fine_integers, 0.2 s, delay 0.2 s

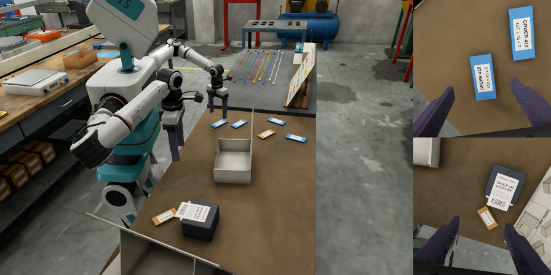R 310 -298 1107, -1 0 -100, 0 -100 0, 76. L 382 401 874, 0 0 -100, 75 -66 0, 96. Base. Camera 539 -1128 1700, -13 83 -54, 99 12 -5
31049,-29815,110743,31404,-27,-91,7638,38191,40069,87432,-28563,-13020,25,9586,0,0,0

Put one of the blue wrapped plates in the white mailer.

31040,-29800,110730,31410,-26,-96,7638,38407,39916,83593,-28558,-13020,22,7953,13,-6,-1
